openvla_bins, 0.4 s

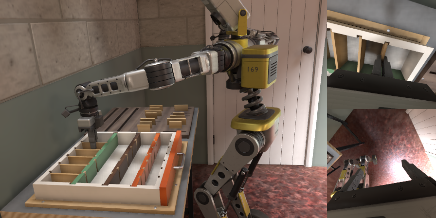R 368 -299 1705, 6 95 30, 58 -28 77, 110. L -262 135 1052, 7 95 30, 16 -30 94, 5. Base. Camera 455, -6 -95 -30

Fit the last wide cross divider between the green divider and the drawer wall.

128 128 128 128 128 128 255 128 130 129 128 128 128 60 128 128 128
